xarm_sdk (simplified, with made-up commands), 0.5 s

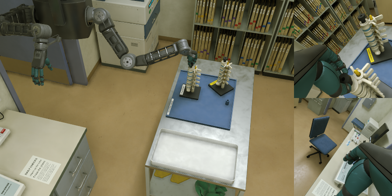R 591 72 590, 3 2 -100, 99 -12 3, 96, tips 15 -12 123, 21 106 124, 4 106 125, -13 107 122. L 79 835 286, 0 -1 -100, 84 -55 1, 21, tips 16 -30 124, 23 -66 125, 6 -66 125, -10 -40 61. Base. Camera 1668 710 1604, -68 -8 -72, -9 100 -2
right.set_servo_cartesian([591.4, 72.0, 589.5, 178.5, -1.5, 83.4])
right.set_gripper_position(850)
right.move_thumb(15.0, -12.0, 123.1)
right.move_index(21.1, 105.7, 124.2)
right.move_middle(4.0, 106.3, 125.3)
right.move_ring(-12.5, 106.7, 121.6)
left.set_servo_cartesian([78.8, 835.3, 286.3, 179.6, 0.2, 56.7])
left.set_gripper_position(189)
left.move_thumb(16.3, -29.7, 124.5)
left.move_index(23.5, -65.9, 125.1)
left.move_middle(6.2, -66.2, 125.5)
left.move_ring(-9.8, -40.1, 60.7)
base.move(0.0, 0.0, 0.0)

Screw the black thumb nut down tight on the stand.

right.set_servo_cartesian([591.4, 72.2, 589.5, 178.5, -1.6, 83.4])
right.move_thumb(14.9, -12.0, 123.1)
left.set_servo_cartesian([77.4, 835.4, 286.3, 180.0, 0.1, -6.3])
left.set_gripper_position(60)
left.move_thumb(15.7, -43.3, 120.7)
left.move_index(22.6, -60.7, 123.8)
left.move_middle(6.1, -58.5, 122.7)
left.move_ring(-9.8, -41.1, 57.1)
base.move(-0.1, 0.0, 0.0)
